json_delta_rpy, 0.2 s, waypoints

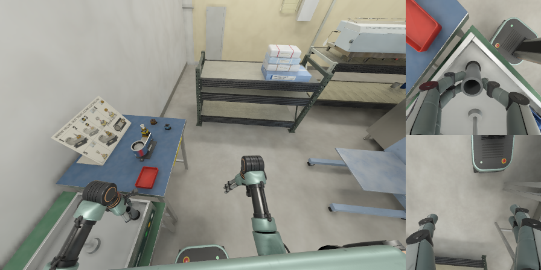R 396 -214 954, 0 0 -100, 0 100 0, 126, tips 0 -75 146, 12 74 147, -12 74 147. L 326 320 965, 2 1 -100, -87 -50 -2, 24, tips 0 21 144, 12 -21 146, -12 -21 146. Base. Camera 131 -5 1661, 68 -5 -74, -7 -100 0

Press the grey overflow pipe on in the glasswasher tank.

{"right": {"position": {"x": -0.1, "y": 0.0, "z": 0.2}, "rotation": {"roll": -0.1, "pitch": -0.1, "yaw": 0.0}}, "left": {"position": {"x": 0.0, "y": 0.0, "z": -5.4}, "rotation": {"roll": 0.0, "pitch": 0.1, "yaw": 0.0}, "grip": 0.07, "thumb": {"thumb_x": 0.0, "thumb_y": -24.0, "thumb_z": -11.0}, "index": {"index_x": 0.0, "index_y": 21.0, "index_z": -7.9}, "middle": {"middle_x": 0.0, "middle_y": 21.0, "middle_z": -7.9}}, "base": {"forward": 0.1, "left": -0.1, "turn_left": 0.0}}
